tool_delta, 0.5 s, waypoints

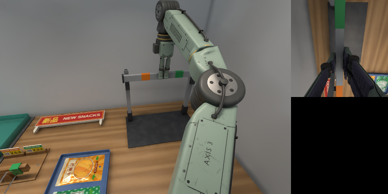R 79 254 579, 0 100 0, 18 0 -98, 15. Base. Head 9 33. Camera 1349, 0 55 84, 100 0 0

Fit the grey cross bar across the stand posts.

R498486518500499500492 B500500500 E501500
